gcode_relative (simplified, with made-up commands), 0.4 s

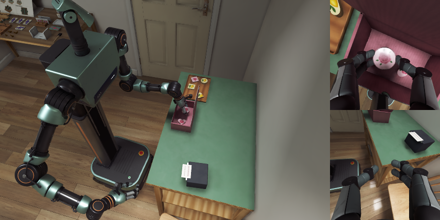R 392 -339 109, 31 78 -54, 95 -20 25, 28, tips 0 -23 145, 12 22 146, -12 22 146. L 484 267 57, 30 17 -94, 45 -89 -2, 42, tips 0 30 145, 12 -29 146, -12 -30 146. Base. Camera 713 -631 1261, -24 56 -79, 93 36 -3

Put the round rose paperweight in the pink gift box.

T1 G91 G1 X0.0 Y0.0 Z0.0 A0.0 B0.0 C0.0 S28.0
T2 G91 G1 X2.3 Y1.2 Z-29.4 A0.0 B0.0 C0.0 S27.9
